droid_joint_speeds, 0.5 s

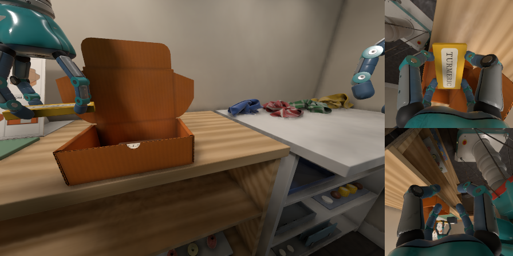R joints 57 77 -29 135 -69 81 117, 326 -206 145, 0 43 -90, -71 64 30, 47, tips 0 -30 123, 30 0 123, 0 30 123, -30 0 123. L joints 88 76 -67 127 -76 90 157, 369 255 125, 1 0 -100, 7 100 0, 71, tips 0 44 123, 40 0 123, 0 -41 123, -43 0 123. Torso joints 332. Base. Camera 171 8 163, 94 8 -33, 9 -100 0

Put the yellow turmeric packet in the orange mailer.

[0.00, 0.00, 0.00, 0.00, 0.00, 0.00, 0.00, 0.63, 0.000, 0.000, 0.000, 0.000, 0.000, 0.000, 0.000, 0.000, 0.000, 0.000, 0.000, 0.000, -0.05, -0.78, -0.20, -0.48, -0.39, -0.08, -0.34, 0.56, 0.000, 0.000, 0.000, 0.002, 0.000, 0.000, 0.000, 0.000, 0.000, 0.000, 0.000, 0.000, 0.000, 0.000, 0.000, 0.000]
